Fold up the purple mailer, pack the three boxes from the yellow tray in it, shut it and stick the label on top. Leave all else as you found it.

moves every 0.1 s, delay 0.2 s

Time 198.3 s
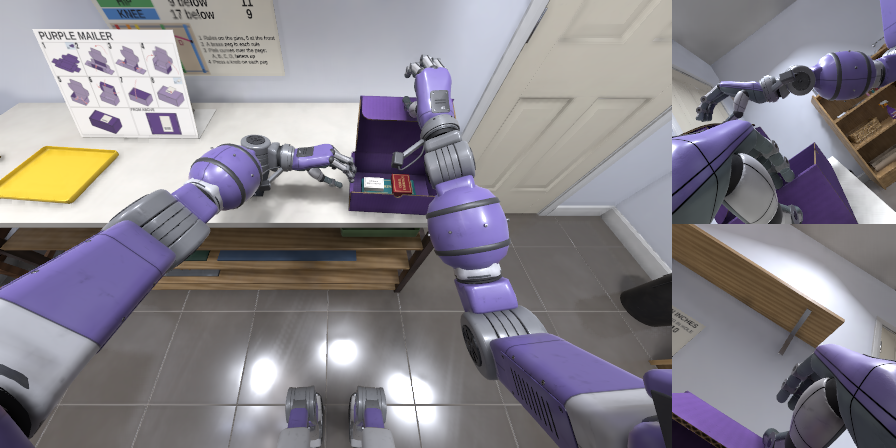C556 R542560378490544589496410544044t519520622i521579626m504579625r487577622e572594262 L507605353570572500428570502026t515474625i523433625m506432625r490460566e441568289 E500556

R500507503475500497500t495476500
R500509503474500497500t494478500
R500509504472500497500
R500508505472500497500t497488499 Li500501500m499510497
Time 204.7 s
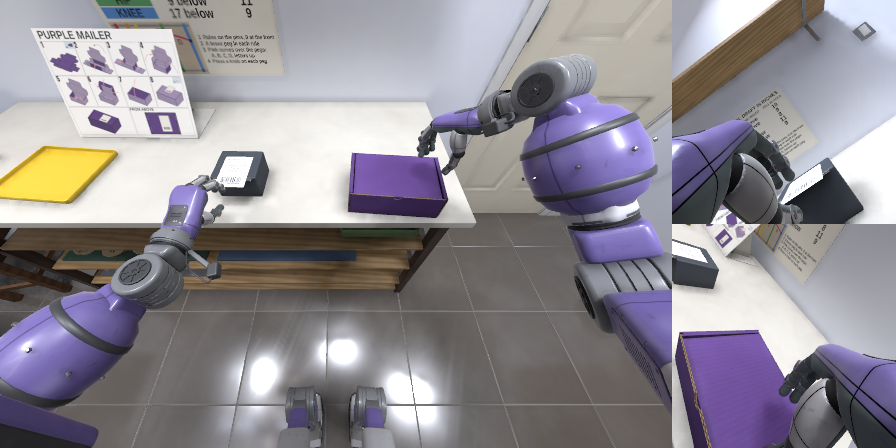C556 R558586350500600500447500585055t515512624i521582625m504582625r487582622e597572270 L434599330500567574500574433026t515474625i524433626m506432625r490460566e395576215 E500556

hold
L500506513
L500511526
R500501501 L500512531e513517523
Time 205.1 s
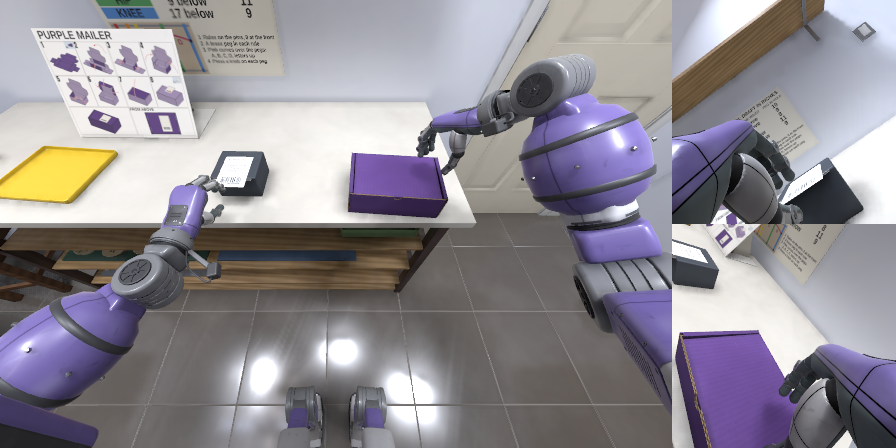C556 R558586350500600500447500585055t515512624i521582625m504582625r487582622e597572270 L434600332500567574499574433026t515474625i524433626m506432625r490460566e395577216 E500556

L500508528
L501504525
L501501522
L500500513
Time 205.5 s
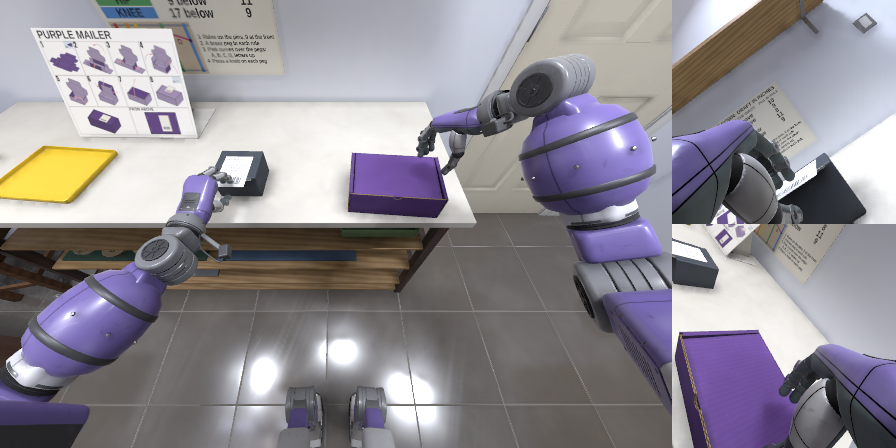C556 R558586350500600500447500585055t515512624i521582625m504582625r487582622e597572270 L434603344500567574500574433026t515474625i524433626m506432625r490460566e399582225 E500556

hold
L500500500
hold
Lt500495500i500504500m500503500
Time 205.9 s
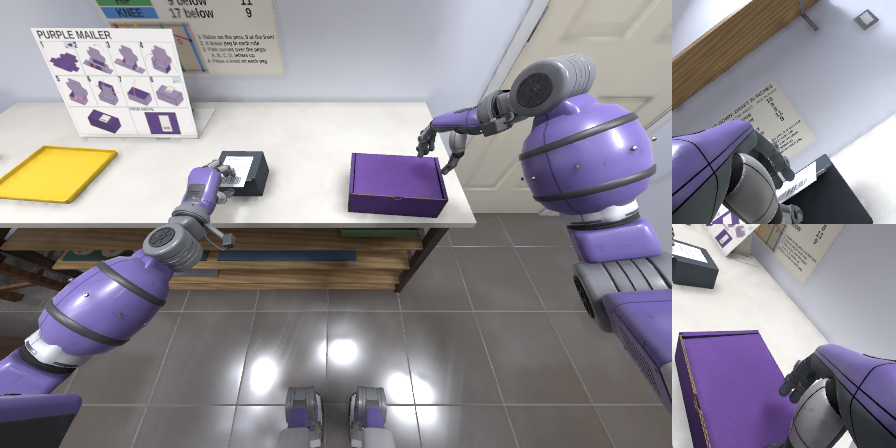C556 R558586350500600500447500585055t515512624i521582625m504582625r487582622e597572270 L434604347500567574500574433026t515474625i524433626m506432625r490460566e400582229 E500556

Lt500493500i500506500m500505500
Li500506500m500505500
Lt500494500i500506500m500505500
Lt500494500i500506500m500505500
Lt500494500i500506500m500505500
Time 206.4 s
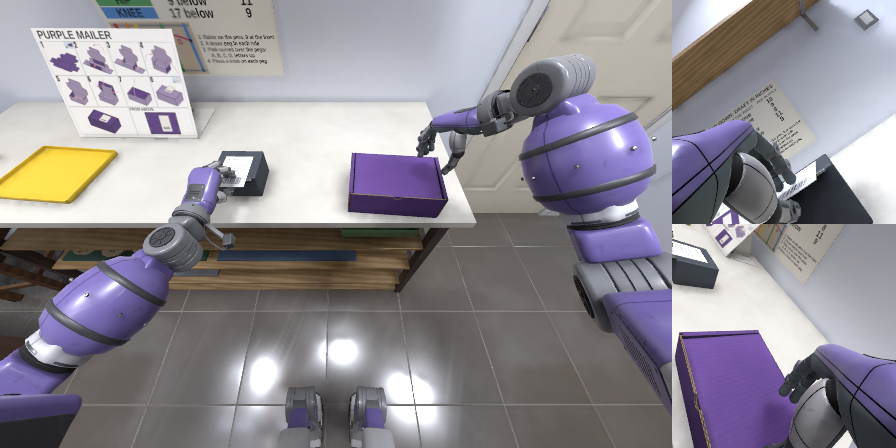C556 R558586350500600500447500585055t515512624i521582625m504582625r487582622e597572270 L434604347500567574500574433015t515467625i524438626m506437625r490460566e400582229 E500556

Lt500494500i500507500m500505500
Lt500493499i499501499m500501500
Lt500493497i499504498m500502498r500500499
Lt501491496i498506497m500503497r500500497
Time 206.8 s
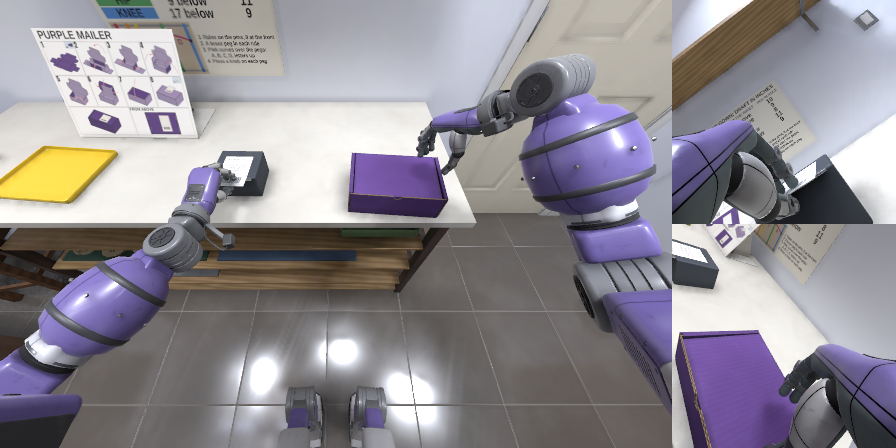C556 R558586350500600500447500585055t515512624i521582625m504582625r487582622e597572271 L434603347500567574500574433007t515464626i525443627m506442626r490460566e400582229 E500556

Li498508497m500505497
Lt501494498i498508497m500506498r500500497
Lt501494498i498509497r500500497
Lt501493498m500506498
